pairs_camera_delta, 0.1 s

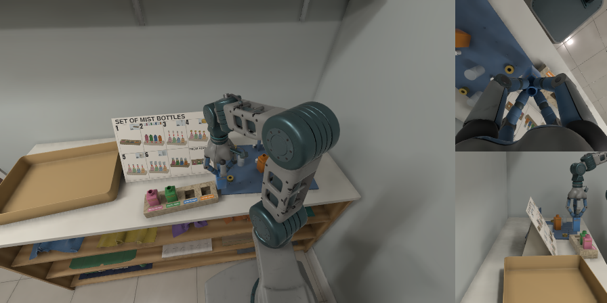R -27 73 729, 0 72 70, -97 16 -17, 20, tips 0 -19 157, 20 0 158, 0 20 158, -19 0 158. Base. Camera 719, 0 -72 -70

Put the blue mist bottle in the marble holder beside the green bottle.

position x=-53 y=+3 z=-16 rotation rx=+0.0 ry=-0.2 rz=-0.3 grip=-15 thumb thumb_x=+0 thumb_y=+15 thumb_z=-8 index index_x=-22 index_y=+0 index_z=-12 middle middle_x=+0 middle_y=-22 middle_z=-12 ring ring_x=+22 ring_y=+0 ring_z=-13
